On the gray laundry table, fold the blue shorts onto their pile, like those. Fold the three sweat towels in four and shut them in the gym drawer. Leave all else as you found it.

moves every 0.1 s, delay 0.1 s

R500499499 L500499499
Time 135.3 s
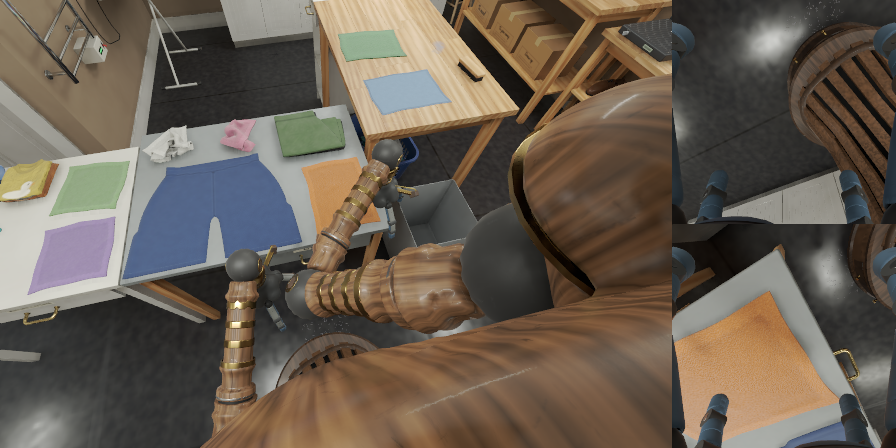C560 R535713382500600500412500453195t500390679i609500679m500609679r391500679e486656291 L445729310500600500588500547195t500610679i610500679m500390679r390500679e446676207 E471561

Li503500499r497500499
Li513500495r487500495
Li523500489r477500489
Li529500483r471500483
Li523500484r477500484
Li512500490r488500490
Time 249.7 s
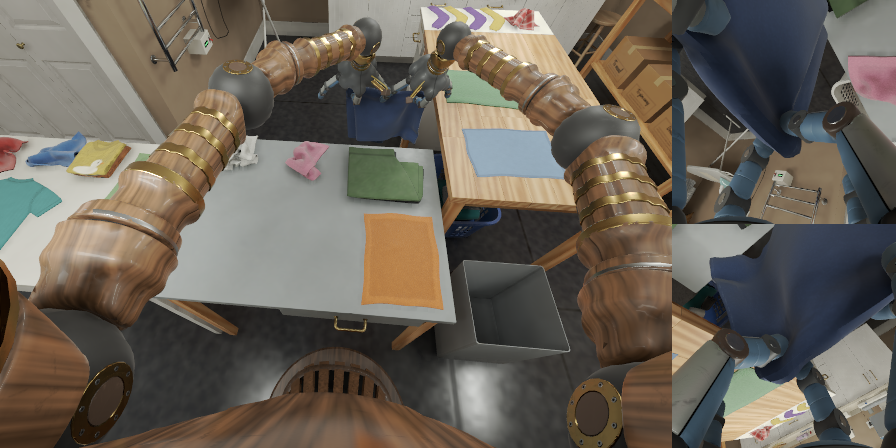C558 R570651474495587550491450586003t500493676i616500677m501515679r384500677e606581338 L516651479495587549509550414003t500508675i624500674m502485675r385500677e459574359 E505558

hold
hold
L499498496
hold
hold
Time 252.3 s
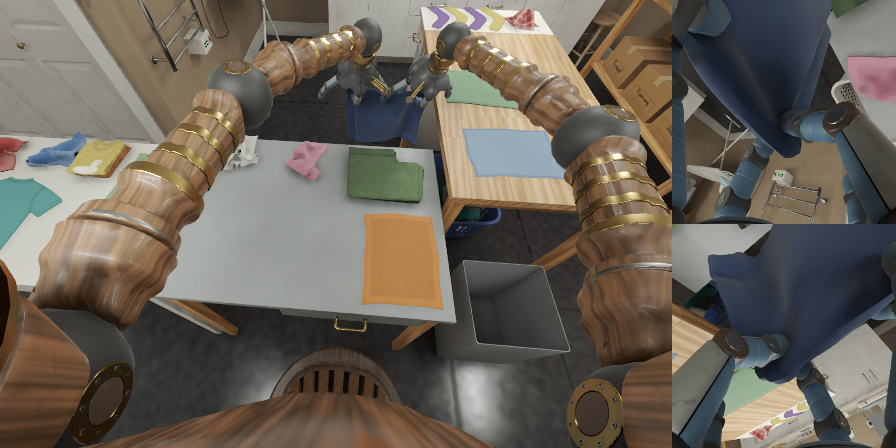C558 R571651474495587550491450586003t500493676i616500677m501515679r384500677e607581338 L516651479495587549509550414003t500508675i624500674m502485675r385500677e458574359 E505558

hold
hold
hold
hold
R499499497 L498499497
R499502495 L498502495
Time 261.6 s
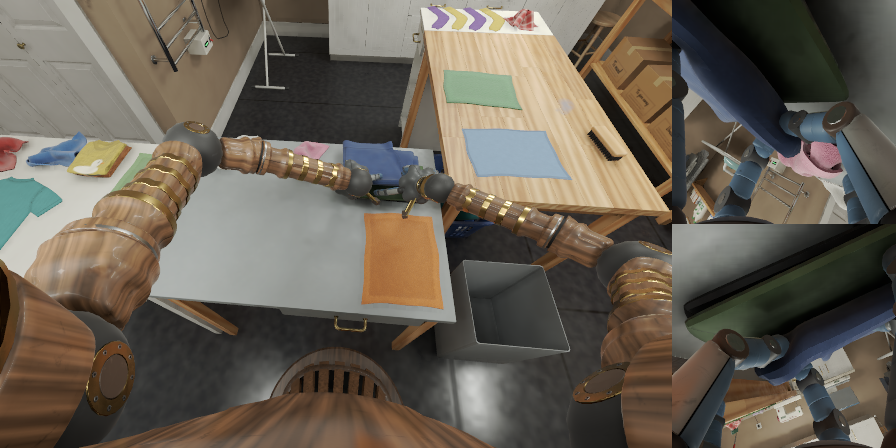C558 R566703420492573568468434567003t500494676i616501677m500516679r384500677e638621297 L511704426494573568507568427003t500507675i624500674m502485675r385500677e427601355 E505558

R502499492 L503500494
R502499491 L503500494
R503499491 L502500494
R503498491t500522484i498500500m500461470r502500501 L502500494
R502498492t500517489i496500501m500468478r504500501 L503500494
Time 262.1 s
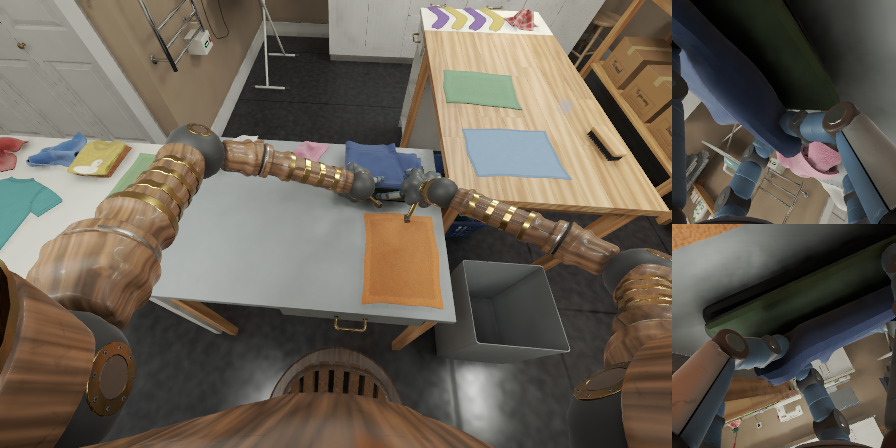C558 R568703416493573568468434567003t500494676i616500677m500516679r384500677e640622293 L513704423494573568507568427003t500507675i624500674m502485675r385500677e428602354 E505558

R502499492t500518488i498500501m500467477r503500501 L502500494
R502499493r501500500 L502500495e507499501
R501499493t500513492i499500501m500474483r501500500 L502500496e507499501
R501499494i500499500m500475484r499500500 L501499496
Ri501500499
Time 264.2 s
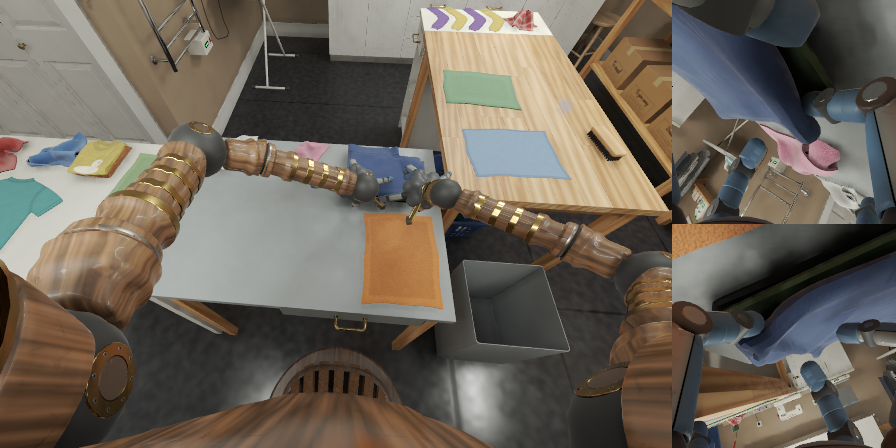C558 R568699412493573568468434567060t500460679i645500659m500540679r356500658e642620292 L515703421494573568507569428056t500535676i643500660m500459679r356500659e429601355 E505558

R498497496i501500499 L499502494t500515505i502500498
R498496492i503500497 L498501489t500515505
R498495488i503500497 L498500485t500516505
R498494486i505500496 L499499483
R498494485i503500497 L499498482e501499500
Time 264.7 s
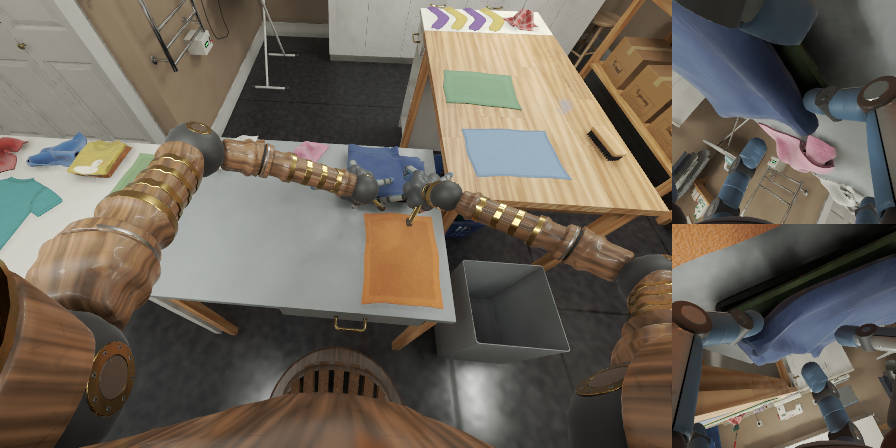C558 R567698409493573568468434567060t500460679i642500661m500540679r354500657e643620290 L515702418494573568507569428059t500539678i646500658m500460679r356500659e428601355 E505558

R498494484i505500496 L499497482
R499493483i504500496 L500492482t500493499
R498493481 L500492481t500489498
R499492480497501500500e506493498 L500490481497500500500t500490498
R500491481493503500500i504500496 L500489481493500500500e498491503
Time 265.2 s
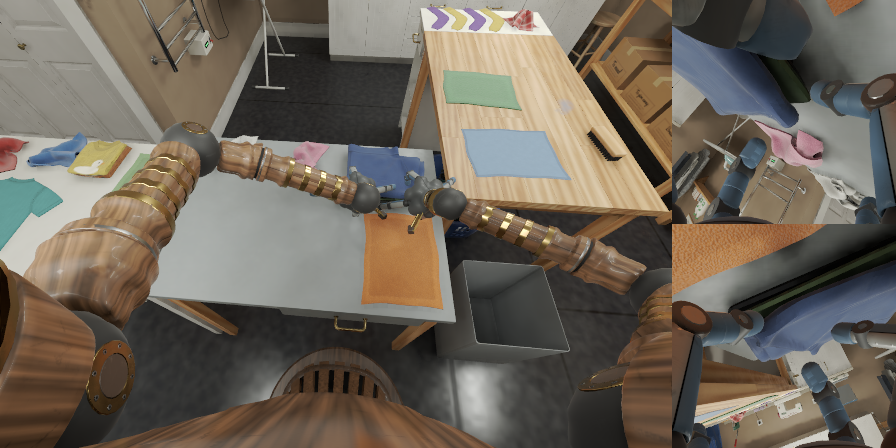C558 R567695399493573568468434568060t500460679i643500660m500540679r354500657e647620283 L515699407494573568507568427063t500543680i646500658m500460679r356500659e425600355 E505558

R502490482490504500500i503500497 L500488481491500500500t500498499
R502489481489504500500 L501488481489500499500
R503489480488504500500 L501488480488500499500
R504490479487504500500i503500497 L502488479488500499500
R504491479487504501500e504481511 L502490479488500499500e497493501
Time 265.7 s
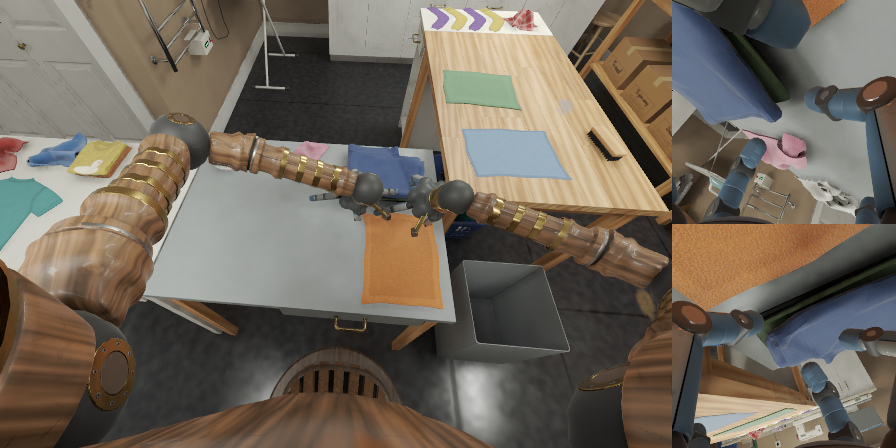C558 R568691390496583555473446580060t500460679i642500661m500540679r354500657e650613285 L516694398495584555507555417060t500540679i646500658m500460679r356500659e422596356 E505558

R505492479488504501500 L503493478488500499500e498495501
R506494480488504500500i503500497 L504495478488500499500e498499500
R506497480487504500500 L503498477488500499500e500501500
R505499479487504500500i503500497 L503499478488500499500e501501500
R506500480488504500500i503500497 L504500479489500499500
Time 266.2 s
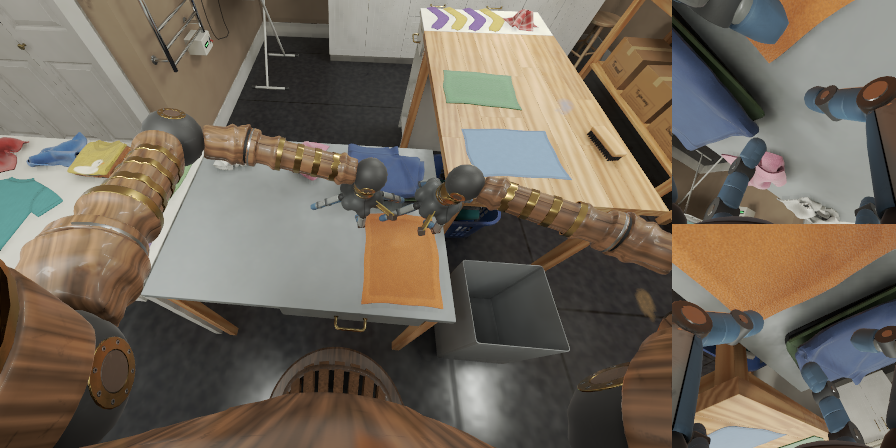C558 R572688378499594535480465592060t500460679i640500663m500540679r354500657e652605288 L518691385497594535508535407060t500540679i646500658m500460679r356500659e420594356 E505558

R506501482489504500500i506500494 L505500480489500499500
R506503482489504500500 L505501481490500499500
R506504483490503500500 L504501482490500499500
R506504485491503500500 L504501483491500499500
R506504486491503500500 L504502485492500499500
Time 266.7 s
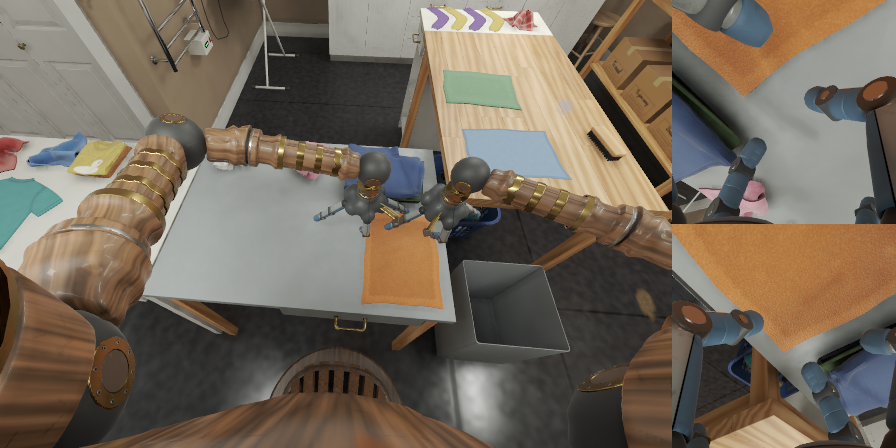C558 R576690366500599514487486598060t500460679i640500663m500540679r354500657e653603288 L521691373498599514508514401060t500540679i646500658m500460679r356500659e421598355 E505558

R505504487492503500500 L504503485492500499500e504505499
R505504489493503500500 L503502487493500499500e505503500
R504504490493502500500 L503502488494500500500
R502503492495501500500 L502502491495500500500
hold
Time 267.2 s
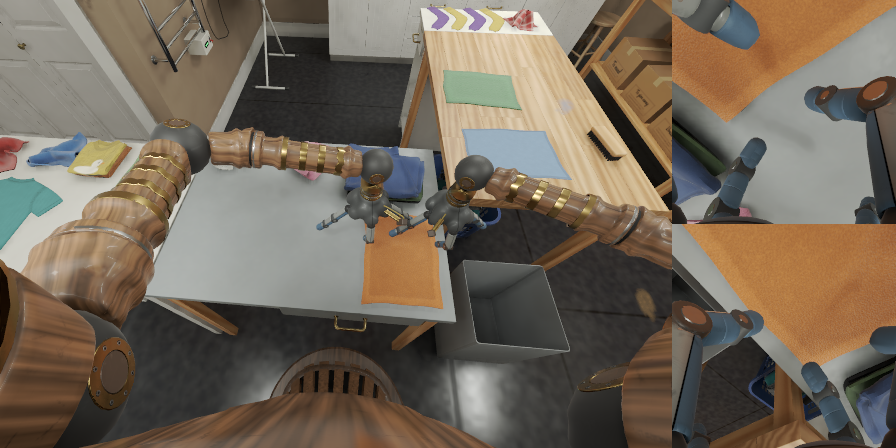C558 R579693360500600501492499600060t500460679i640500663m500540679r354500657e653603288 L523693365499600501508501400060t500540679i646500658m500460679r356500659e423600355 E505558

L499499499
hold
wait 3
R499500500 L499500500
hold
L499500499
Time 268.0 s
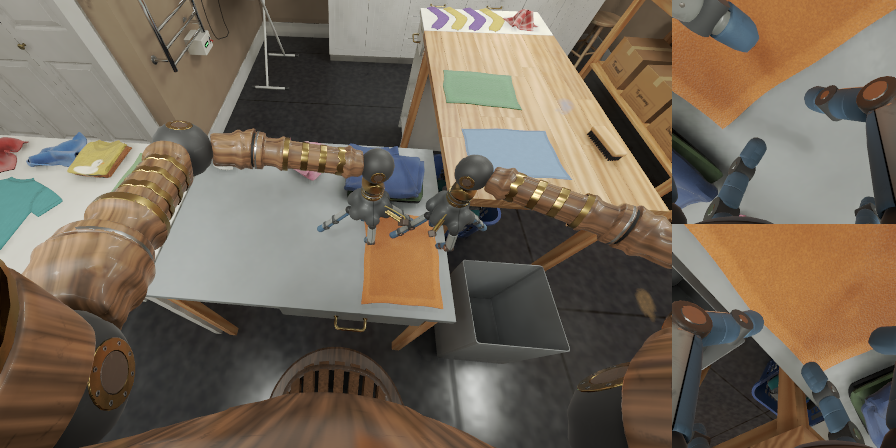C558 R579693360500600500492500600060t500460679i640500663m500540679r354500657e653603288 L524693365499600500508500400060t500540679i646500658m500460679r356500659e423600355 E505558

hold
hold
R500503495 L501503495
R501507491e501501497 L503507490
R502510488 L505509487
R502511487 L506511486
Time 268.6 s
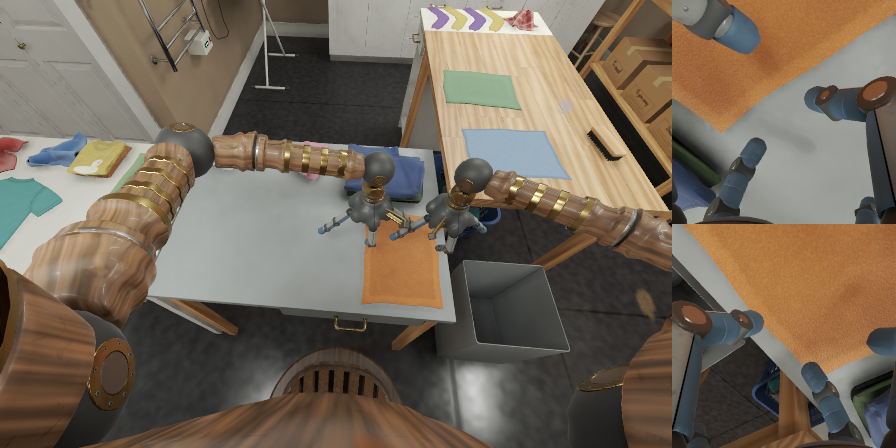C558 R580696357500600500492500600060t500460679i640500663m500540679r354500657e654604286 L525696363499600500508500400060t500540679i646500658m500460679r356500659e424602354 E505558

R501515487 L506514486
R501516488 L505515486501500499500
R501518489500499499500 L505517487e507510497
R501518492 L504519489e507510497
R501518495 L502519494500499500500e506511496
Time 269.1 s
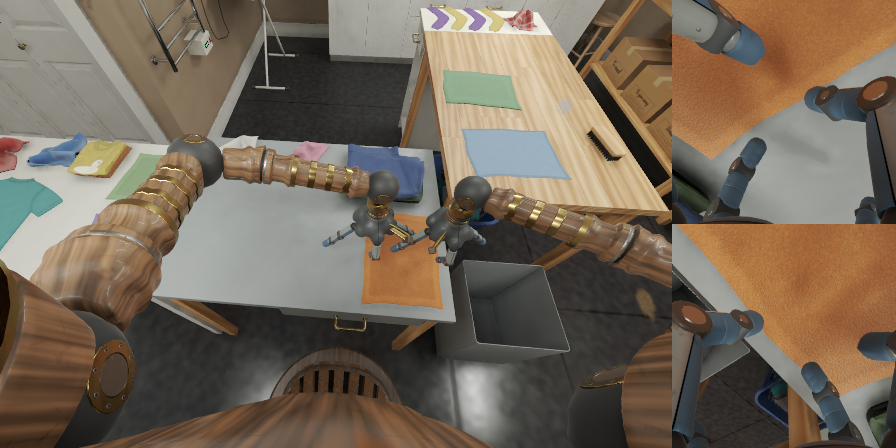C558 R581705352500600500491500600060t500460679i640500663m500540679r354500657e654608282 L528704356500600500508500400060t500540679i646500658m500460679r356500659e428608352 E505558

R501517497 L500519496e505510496
R499515498 L499516497
R499512499 L499513499
R499506499 L499507499
L499501498500500499500
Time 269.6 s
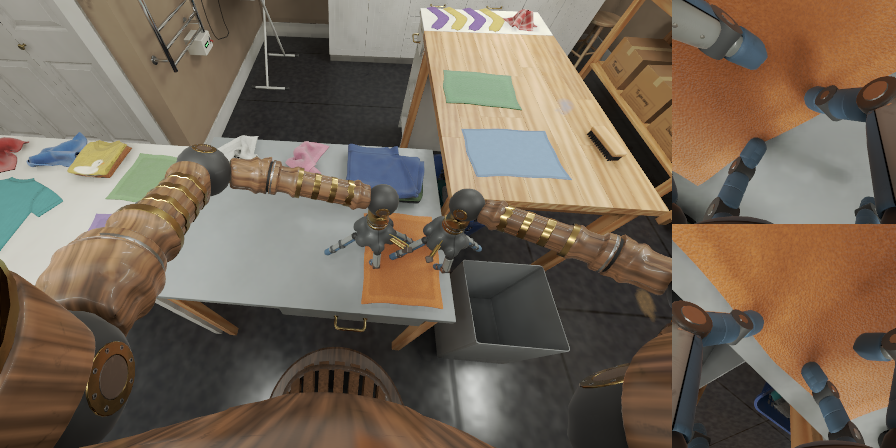C558 R581713351500600500491500600060t500460679i640500663m500540679r354500657e652612281 L529713355499600500509500400060t500540679i646500658m500460679r356500659e429612351 E505558

R499499499500499500500
hold
hold
hold
R499500499 L499500499
R499501499 L499501499
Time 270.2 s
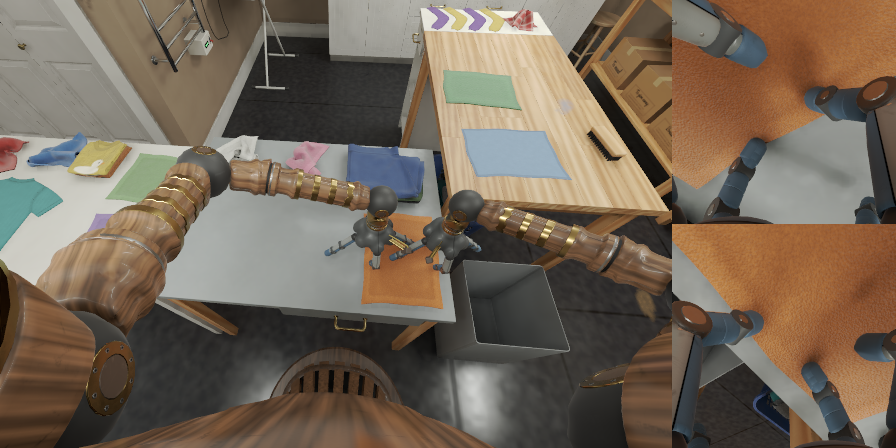C558 R581714351500600500490501600060t500460679i640500663m500540679r354500657e652612281 L529714355500600500509500400060t500540679i646500658m500460679r356500659e429612351 E505558

R499502499
R499502499
R499503499 L499500499
L500501500
R499501499t500499500
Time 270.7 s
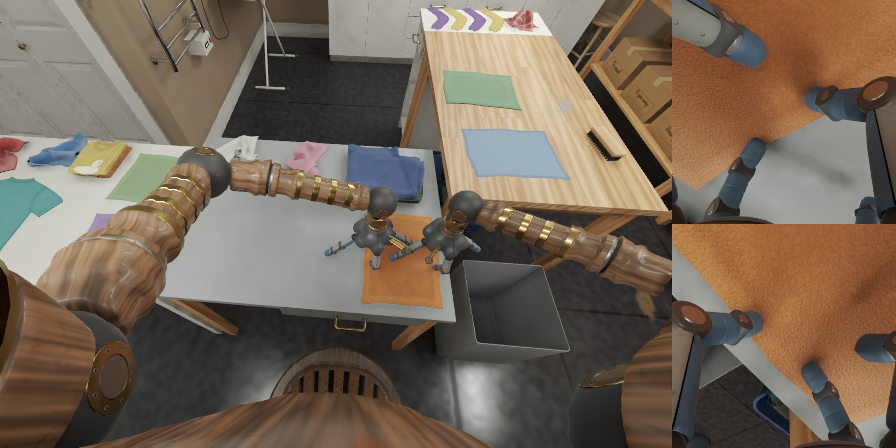C558 R582714351500600500490501600060t500461679i640500663m500540679r354500657e652613281 L529714355500600500509500400060t500540679i646500658m500460679r356500659e429613351 E505558

hold
L499501499
Rt500502500m500498501 Lt500498500m500503500r498500498
Rt500505500m500496500 L499500499t500495500m500505500
R499502499
Rt500505500m500495500 Lt500495500m500505500
Rt500504500m500496500 Lt500495500m500505500
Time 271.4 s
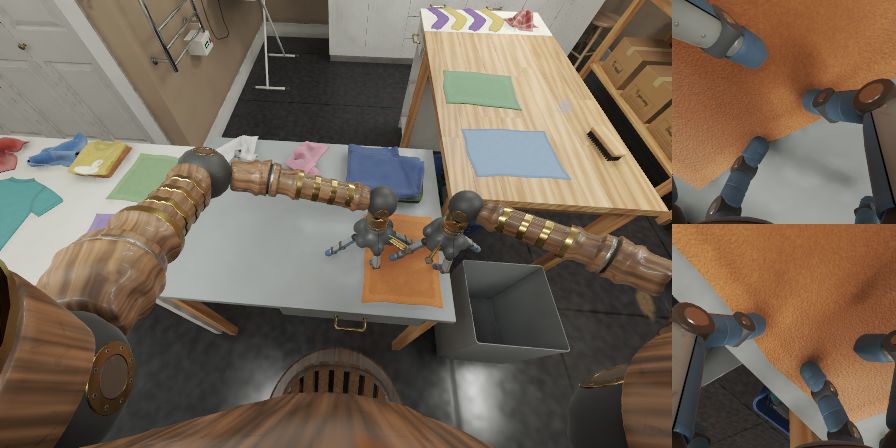C558 R582714351500600500490500600054t500464679i640500663m500537679r354500657e652613281 L529714355500600500509500400052t500536679i646500658m500464679r357500660e429613351 E505558

R499501499t500504500m500496500 Lt500495500m500505500
Rt500504500m500496500 Lt500495500m500505500
Rt500504500m500496500 Lt500495500m500505500
R499502499t500504500m500496500 Lt500495500m500505500
Rt500504500m500496500 L499501499t500495500m500505500
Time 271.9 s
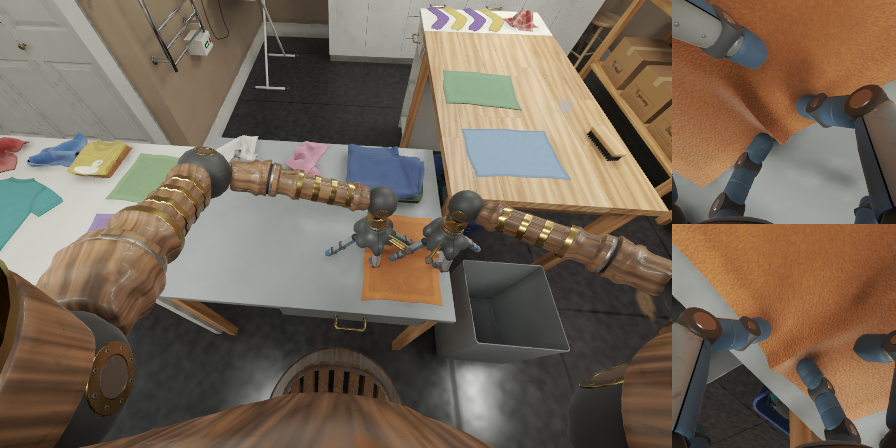C558 R582714351500600500490501600042t500470678i640500663m500532678r354500657e652613281 L529714355500600500509500400038t500529679i646500658m500470679r357500660e429613351 E505558

Rt500504501m500496501 Lt500495500m500505500
Rt500504501 Lt500495500m500505500
Rt500504500m500496500 Lt500495500m500505500
R499502499t500505500m500495500 Lt500495500m500505500
Rt500505500m500495500 Lt500495500m500505500
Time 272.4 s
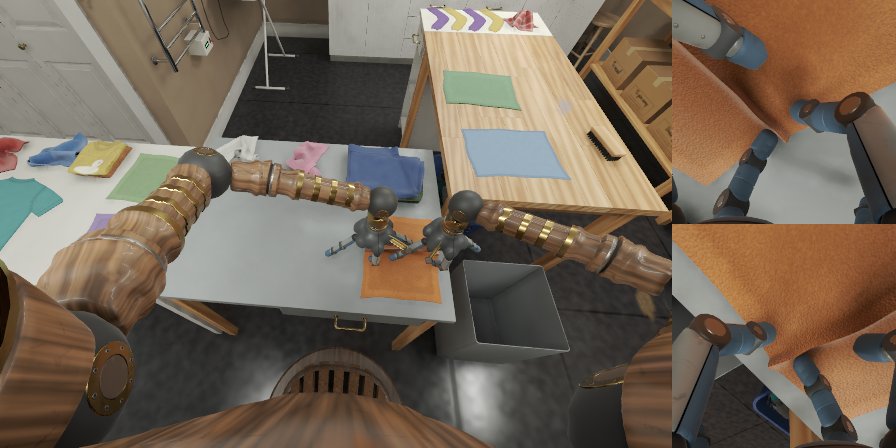C558 R582714351500600499490501600030t500477679i640500663m500526679r354500657e652613282 L529714355500600500509500400023t500521679i646500658m500478679r357500660e429613351 E505558

R499501499t500504500m500496500 Lt500495500m500505500
Rt500505500m500496500 Lt500495500m500505500
Rt500504500m500496500 Lt500495500m500505500
Rt500504500m500496500 Lt500495500m500506500
Rt500504500m500495500 L498501499t500495500m500504499
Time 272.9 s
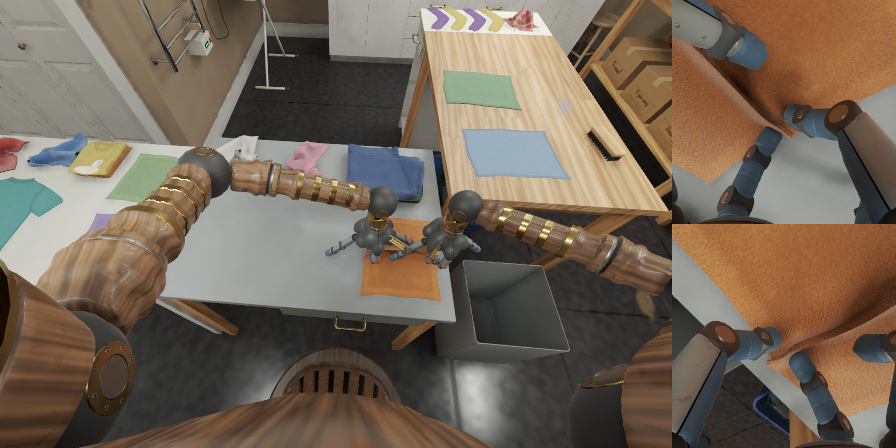C558 R582714351500600500490501600016t500484679i640500663m500520679r354500657e652613282 L529714355500600500509500400011t500514679i646500658m500483680r357500660e429613351 E505558

Rt500505500m500495500 L498501499t500493496i499500501m500512494r498500498
Rt500505500m500494500 L499501499t500480487i494500505m500530480r501500501
Rt500506497i505500495m500490495r501500501 Lt500471478i492500506m500544465r505500504
Rt500518488i502500498m500472482r504500504 Lt500470477i492500506m499546461r508500506
Rt500529479i499500501m500458467r507500506 L499501500i492500506r509500506
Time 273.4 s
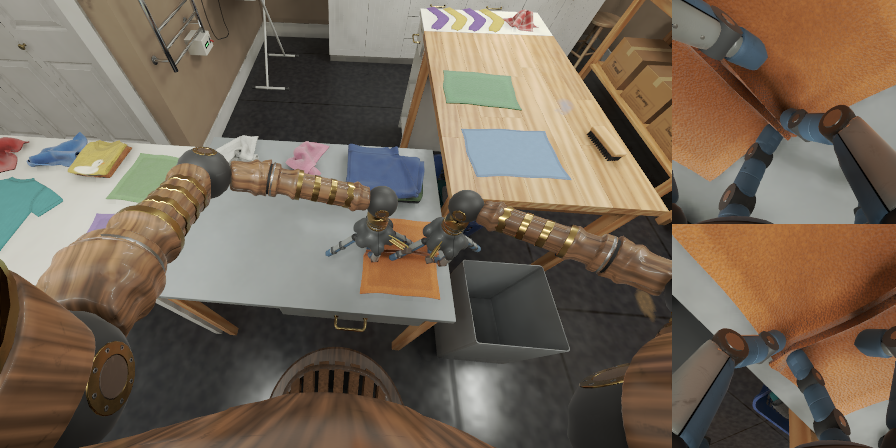C558 R581714351500600500490500600008t500489679i640500663m500517680r354500657e652612281 L529714355500600500509500400002t500509678i641500662m501486679r359500662e429613351 E505558

Rt500530478i496500503m501455463r509500508 Li492500505r508500506
Ri495500504r509500507 Li492500505r508500505
Ri494500504r507500505 Li492500505r508500505
R500502499i494500504r506500504 L499501499i492500505
Rt500528478i495500503r506500504 Li492500505r506500503
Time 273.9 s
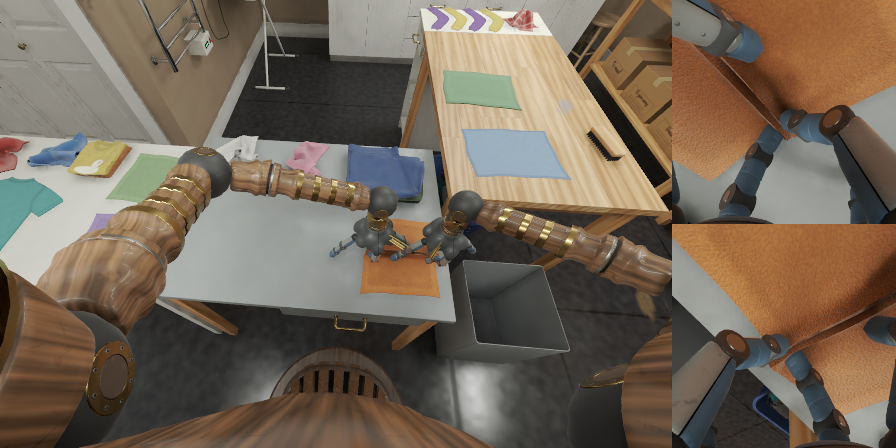C558 R581714351500600500490500600003t500493677i634500668m499515679r366500668e652613281 L529714355500600500509500400002t500508678i629500670m500487679r373500672e429613351 E505558

Ri494500504r506500504 Li491500504r506500503
Ri494500504r506500503 Li492500504r505500503
Ri495500503 L499502499r505500502
R500503498i498500501r503500502
Rr505500503 L499501499i498500501
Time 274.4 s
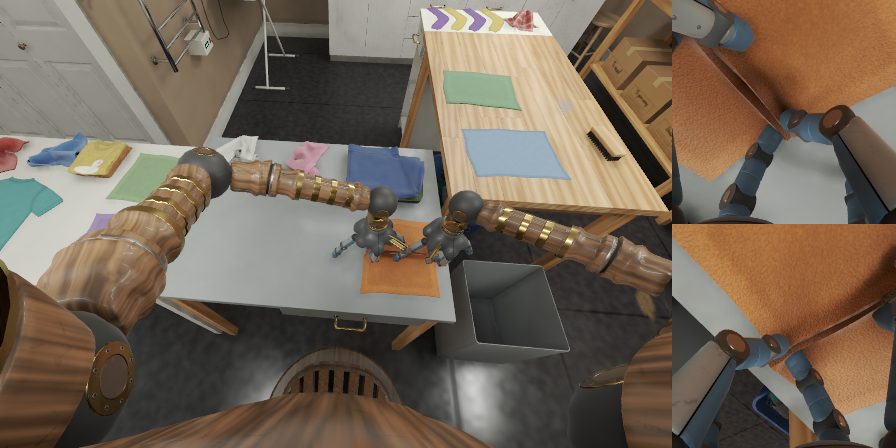C558 R582714351500600500490500600003t500493677i624500674m499515679r376500673e652613281 L529714355500600500509500400002t500508677i617500676m500487679r382500676e429613351 E505558

R500502499i499500500 Lr502500501
Ri498500501r501500500
Ri497500501r501500500
Ri496500502r501500500
Rr503500501
Ri496500501r503500501
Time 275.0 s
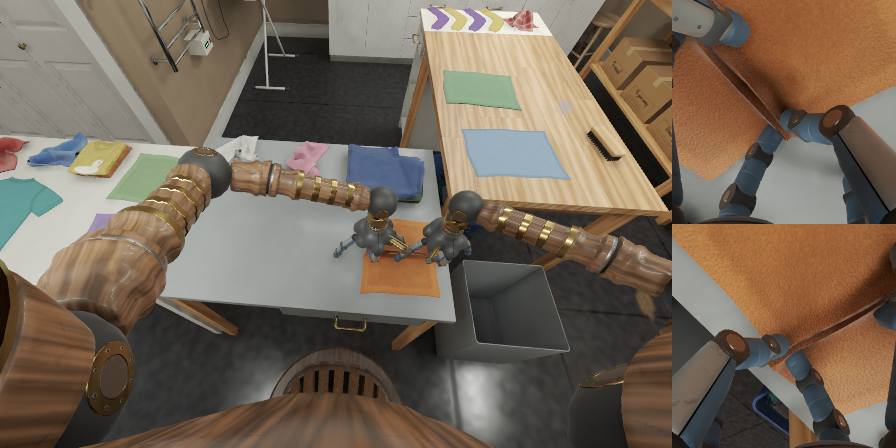C558 R582714351500600500490500600003t500493677i620500676m499515679r382500676e652613281 L529714355500600500509500400002t500508677i616500677m500487679r384500677e429613351 E505558

Rr503500501
Ri497500501
hold
Rr501500500
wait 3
R500495498 L499494500
R500488499 L499487500
R500483500 L499482500
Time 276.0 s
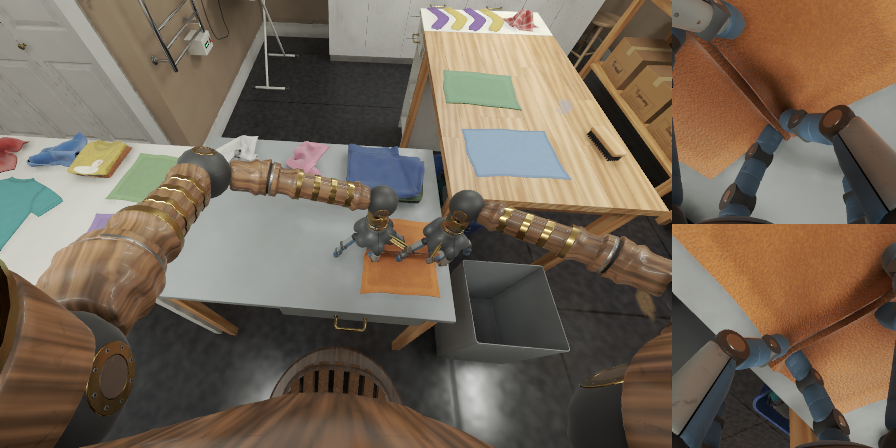C558 R582713351500600500490500600003t500493677i616500677m499515679r385500677e652612281 L529713355500600500509500400002t500508678i616500677m500487679r384500677e429613350 E505558

R500480500 L498479500
R499477500 L498477500e499487505
R499475500 L499475501e500485506
R500474501 L499474502e499488505
R500473502 L499473503e499488505
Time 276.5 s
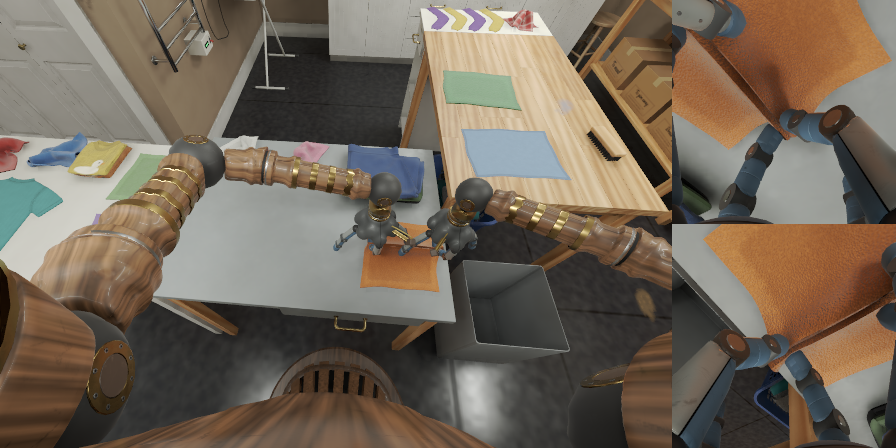C558 R582701351500600500490500600003t500493677i616500677m499515679r385500677e655607281 L529701355500600500509500400002t500508678i616500677m500487679r384500677e427607353 E505558

R499472505 L499472506e500485506
R499473507501500500500 L500472508
R500474511503500500500e502487506 L500475512503500500500
R500476514504500500500e502488505 L500476515505500501500
R500478516505500501500e501491504 L499478517505500501500
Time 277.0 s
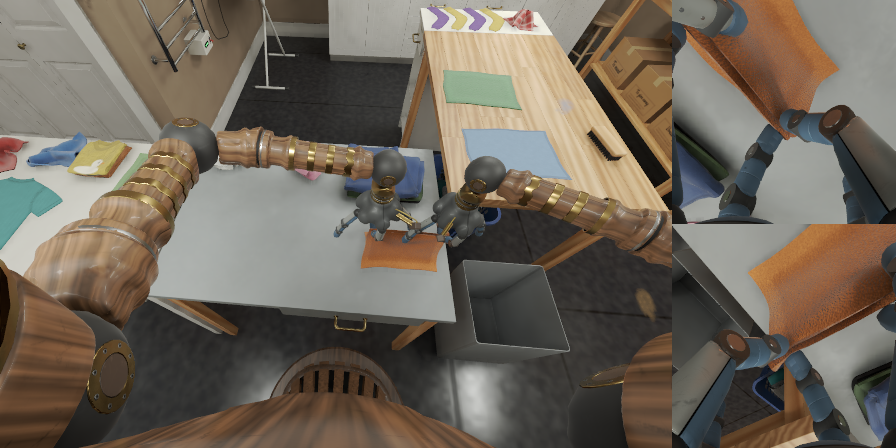C558 R582687356500600503490497600003t500493677i616500677m499515679r385500677e657600283 L529686360500600503509503400002t500508677i616500677m500487679r384500677e426599355 E505558

R500480517506500501500e501493503 L500481518505500501500
R500482518505500500500 L500483519505500501500
R500484518505500500500 L500484518505500501500
R500486517505500500500 L499486517505499500500
R500487515505500501500 L499488516505500500500
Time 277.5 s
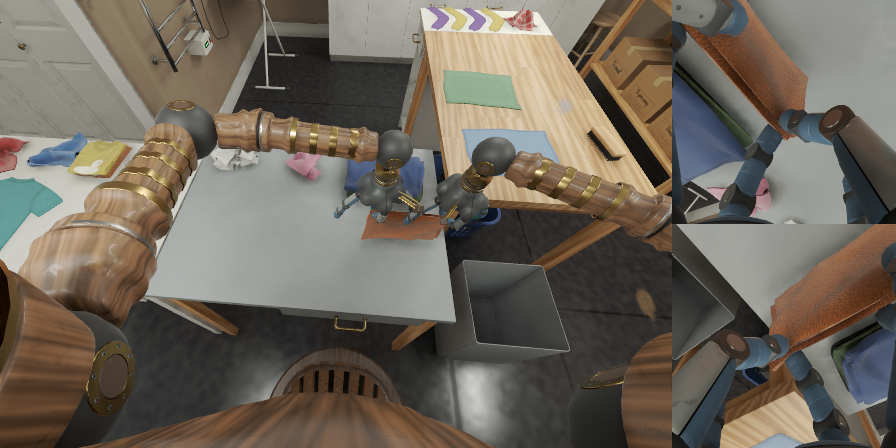C558 R582677366499599512491488599003t500493677i616500677m499516679r385500677e657596285 L530676371498599512509512401002t500508677i616500677m500486679r384500677e428591358 E505558

R500489513504500501500 L499490514504500500500e505489503
R500492511503500500500 L500492511503500500500e503492502
R499499506 L500498506
R499506500 L499506500
R499509497501500500500 L498510497
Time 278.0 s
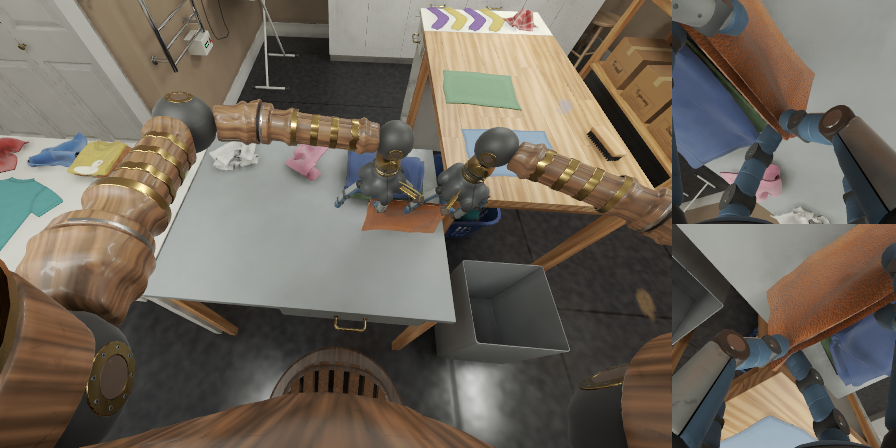C558 R583675372498599516490484598003t500493677i616500677m499516679r385500677e657595286 L530674377498599517509517402002t500508677i616500677m500486679r384500677e428588358 E505558

R499510496 L498510496
R499511495 L498511496
R499512494e499505499 L498512495
R498512493 L498512492
R498511492501501500500 L498512490501500500500e503505499
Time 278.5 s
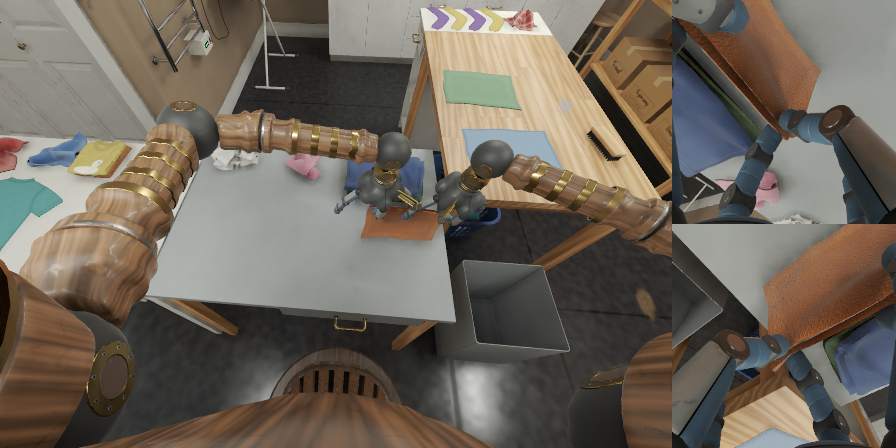C558 R583681370498599517491483598003t500493677i616500677m499516679r385500677e657598285 L530680376498599517509517402002t500508677i616500677m500486679r384500677e428592358 E505558

R498512489503500500500 L498512490503500500500
R498512488505500500500 L498512489505500501500
R499513487506500500500 L498513487506500501500
R499513487506500501500 L498514487506500500500
R498514487506500501500 L498514487506500500500
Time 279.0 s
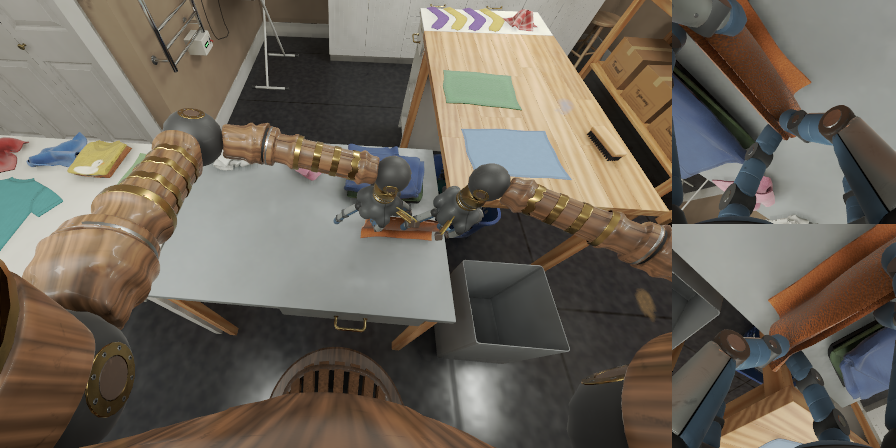C558 R582689364497597525491475596003t500493677i616500677m499516679r385500677e658605275 L529688370498597525509525404002t500508677i616500677m500486679r384500677e429596357 E505558

R498514487506500500500t500527479 L497514486506500501500e507506499
R497514486506500500500 L497514486506500501500
R498513485506500501500 L498514486506500501500
R498513485507500501500e501511476 L498514485506500501500
R498513485507500500500 L498513484507500500500
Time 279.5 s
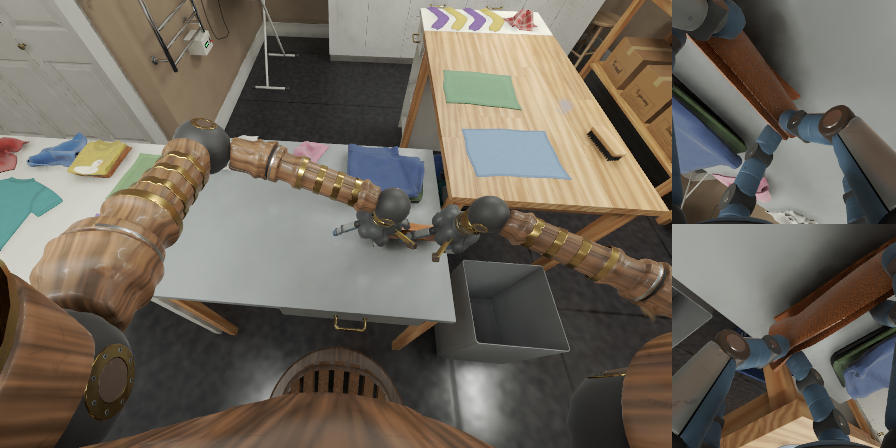C558 R581697358496593536492463593003t500494676i616500677m499516679r385500677e659612262 L529696363496593536509536407002t500508677i616500677m500486679r384500677e433601356 E505558

R498513484506500500500 L497512484507500500500
R498512484506500501500 L497512485506500501500
R498511484506500501500 L498512484506500501500e513509497
R498511484506500500500 L498511484506500501500e512508497
R498511484506500500500 L497510485506500501500e511509497
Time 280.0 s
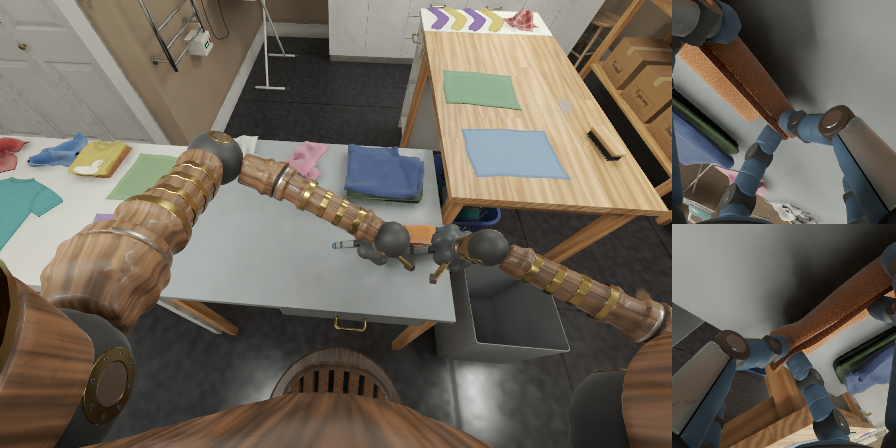C558 R580703351496589546492454588003t500494676i616500677m499516680r385500677e658618250 L528703356495589546509546412002t500507677i616500677m500486680r384500677e437606354 E505558

R498510485505500501500 L497510485506500501500e511510496
R498508485505500501500 L498509485505500500500e511510496
R498507486505500500500 L498508486505500500500
R498508486505500500500 L498508486505500501500
R498507487505500500500 L497507487505500501500
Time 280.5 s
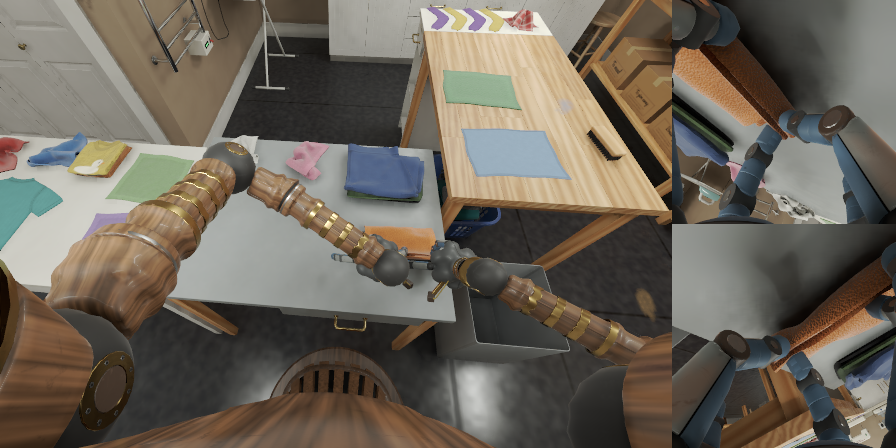C558 R580708344495584554492445583003t500494676i616500677m499517680r385500677e656623236 L527707349495584555508555417002t500507677i616500677m500486680r384500677e442611352 E505558

R498506488504500500500e498501484 L498506488504500500500
R498505488504500501500e501496490 L498505489504500500500
R499505490503500501500e502495492 L498505490504500501500
R499504491503500500500e501497494 L498504491503500501500
R499502494e501498497 L499502494
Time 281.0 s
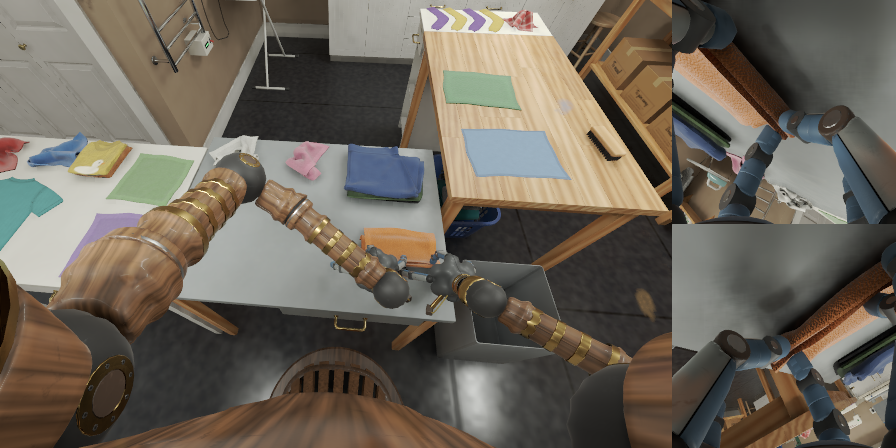C558 R579712338494579561493439579003t500495676i616500677m499517680r385500677e654624227 L526711343494579561507561421001t500507677i616500677m500486680r384500677e448616350 E505558

Re501499500
hold
hold
hold
R499498496499500500500 L498499497
R499498494498500500500 L498499494498500500500
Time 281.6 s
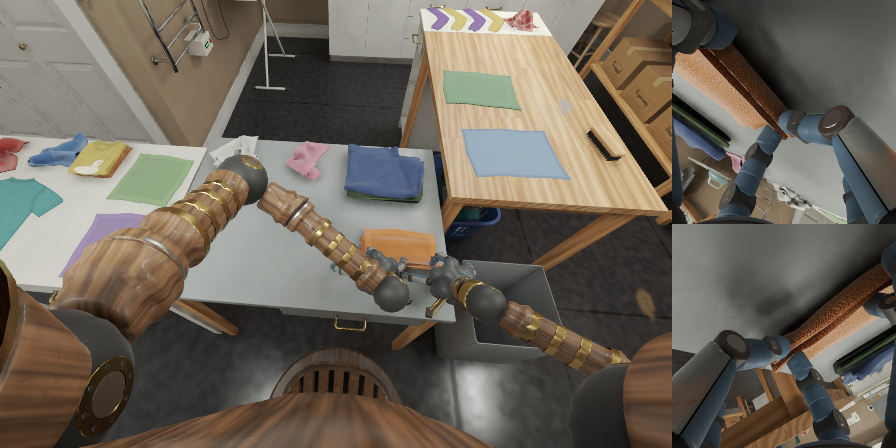C558 R579712337494579561493439579003t500495676i616500677m499517680r385500677e655623226 L526711343494579561507561421001t500507677i616500677m500486680r384500677e448617349 E505558

R499498493497500500500 L498499492497500500500
R498498492496500499500 L498499492496500499500
R498498491496500499500 L498499491496500499500
R498498491496500499500 L498499491496500500500e498499501
R499498490495500500500 L498499490496500500500e498499501
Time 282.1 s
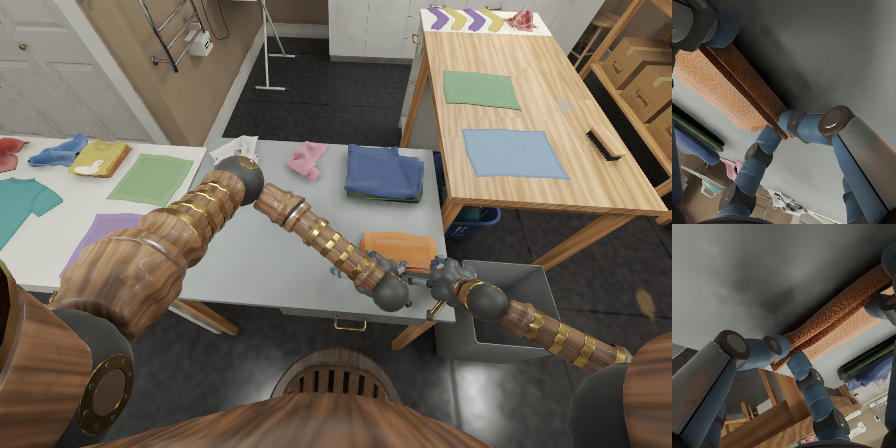C558 R579712334495582556492443582003t500494676i616500677m499517680r385500677e656621228 L526711339495582556508557418002t500507677i616500677m500486680r384500677e446617349 E505558

R499498490495500500500 L498499490495500500500e496500500
R498498490495500499500 L498499490495499499500e494501500
R498498490495500499500 L498498490495499499500
R498498491495500500500 L498499490495500500500
R499498491496500500500 L498499490496500500500
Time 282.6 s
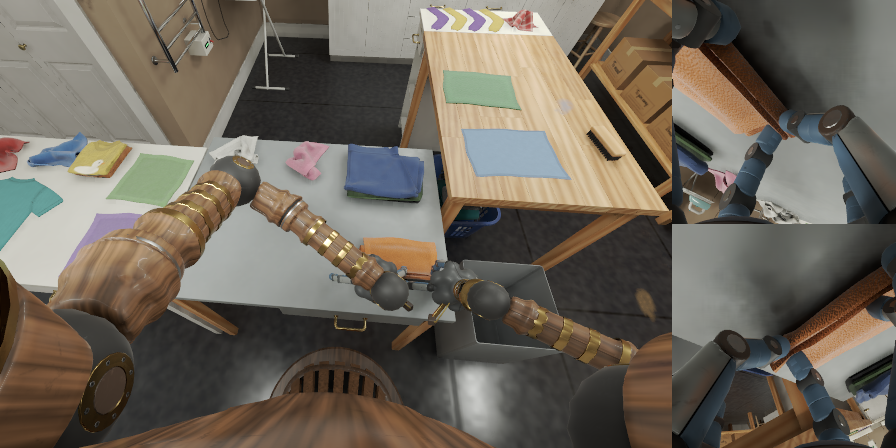C558 R578711328495588548492452587003t500494676i616500677m499517680r385500677e659618232 L526711333495588548509548413002t500507677i616500677m500486680r384500677e443617349 E505558

R499498491496500499500 L498499491496500499500
R498498492496500499500 L498499492496500499500
R498498493496500500500 L498499493497500500500
R499499494497500500500 L498499494497500500500
R499499496
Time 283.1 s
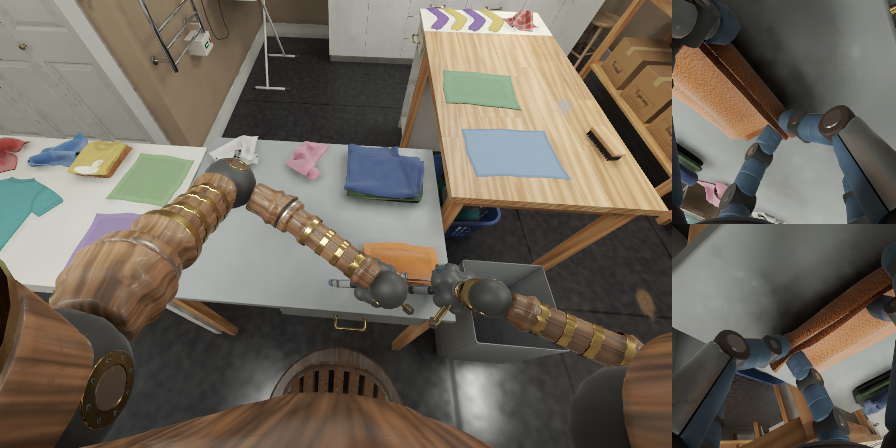C558 R578710324496591542492458590003t500494676i616500677m499516680r385500677e660616234 L525711329496591542509542410002t500507677i616500677m500486680r384500677e441618349 E505558

hold
L499499499
hold
R499498500 L499498500
R500493505 L500493505e500493504
R500488510 L500488510e498488506
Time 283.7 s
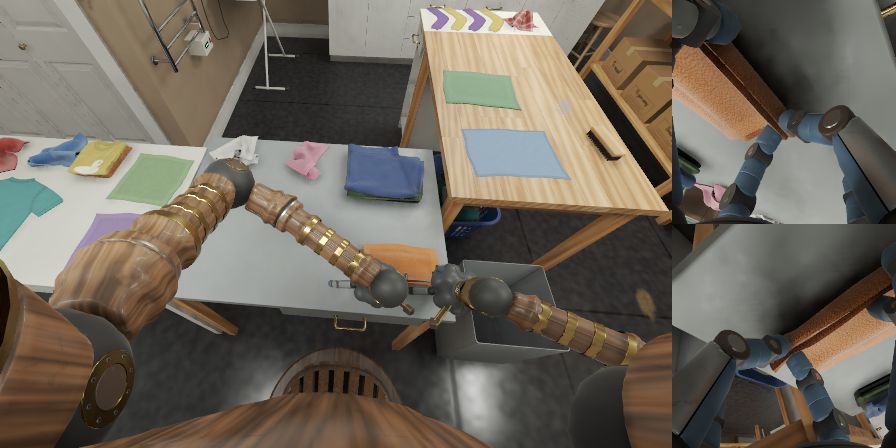C558 R578709324496591541492459591003t500494676i616500677m499516680r385500677e660615236 L525709329496591541509541409002t500507677i616500677m500486680r384500677e441617349 E505558

R501484514 L500484514e496487506
R501481516 L501482516e495487506
R501479518 L501479518e495486507
R500478519 L501478518e494485507
R501476521 L501476520e494484507
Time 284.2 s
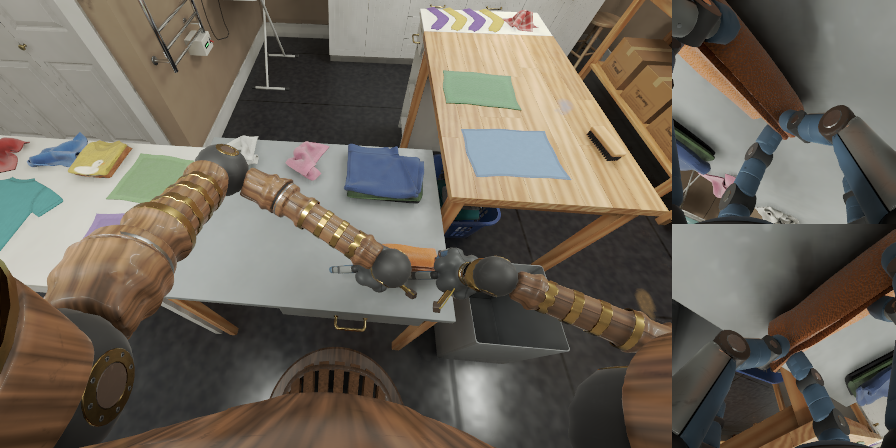C558 R579701332496591540492460591003t500494676i616500677m499516680r385500677e662612242 L526701337496591541509541409002t500507677i616500677m500486680r384500677e438612352 E505558

R501474522 L501475521e494483507
R501473521502500500500 L501473521502500500500e496481508
R500471520503500500500 L501471521503500500500e498480507
R501470520504500500500 L501469520504500500500e499479507
R501470521504499500500 L501469521504500500500e500480506
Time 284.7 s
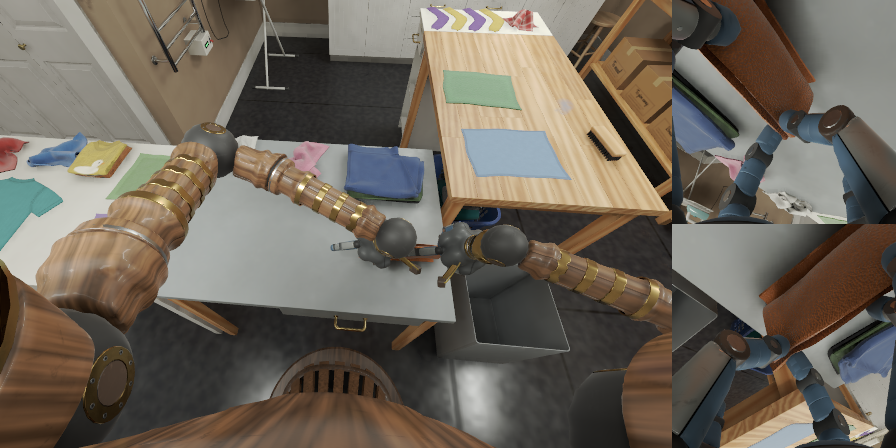C558 R580685345496590543492457590003t500494676i616500677m499516680r385500677e664604252 L527685350496590544509544411002t500507677i616500677m500486680r384500677e435599356 E505558

R501471523504499500500 L501472523504500501500e499481506
R501474527505500500500 L502474527504500501500e500482505
R502482530505500500500 L502481530504500500500e498484504
R502488532504500500500 L502488532504500500500e498488503
R502492533504500500500 L502493533504500500500e500491502
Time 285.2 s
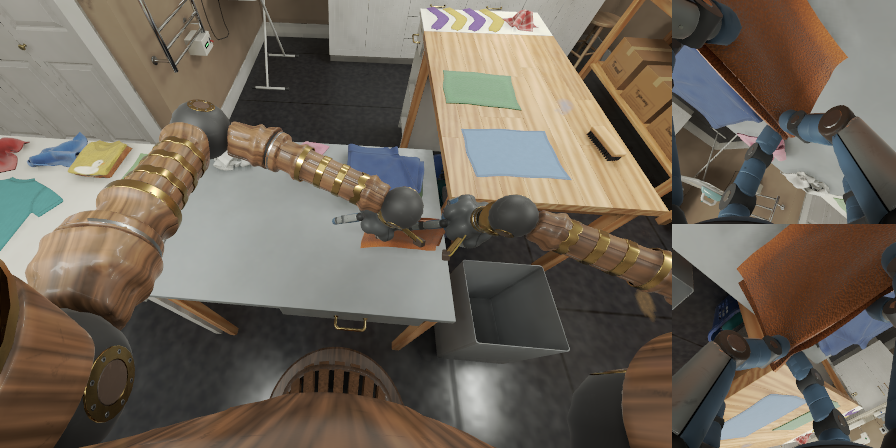C558 R581674359495587549491451587003t500494676i616500677m499517680r385500677e665600259 L529673364495587549508549413002t500507677i616500677m500486680r384500677e434591359 E505558

R502495532504500500500 L502495532504500500500e499492502
R502496530504500500500 L502496530504500500500e499492502
R502496528504500500500 L501496528503500500500e500495501
R502497526503500500500 L501497526503500500500e500496501
R501498523503500500500 L501498524503500500500e501496501
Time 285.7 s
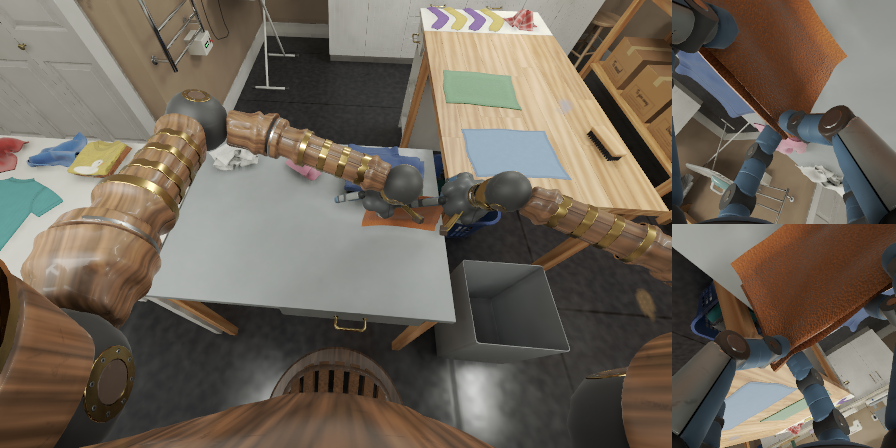C558 R583671377495584554491446584003t500494676i616500677m499517680r385500677e662599268 L530671382495584554508554416002t500507677i616500677m500486680r384500677e434587359 E505558

R501498521503500500500 L501498521503501500500e502496501
R501498517503500500500 L501498517
R500499510 L500499509502500500500
hold
hold
